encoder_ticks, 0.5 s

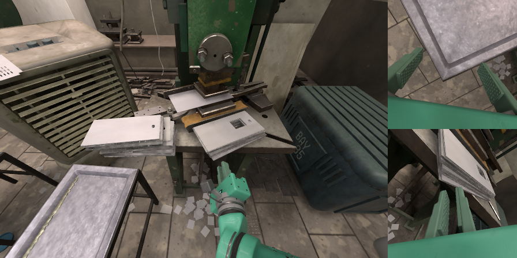R joints -31 -49 36 132 73 110 -41, 343 -295 799, 62 -73 -29, -18 -49 86, 14. L joints 13 -26 64 90 131 139 116, 449 320 708, 34 0 -94, 0 -100 0, 104. Torso joints 2. Base. Head -47 47. Camera 254 -59 1225, 46 -50 -73, -73 -68 0
1693,1495,2463,3554,2880,3305,1587,14,2196,1749,2773,3077,3542,3631,3366,104,2,0,0,2048,1510,2583

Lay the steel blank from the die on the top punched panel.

1770,1621,2561,3453,2958,3124,1336,14,2196,1750,2773,3076,3542,3631,3366,104,2,0,0,2048,1510,2583
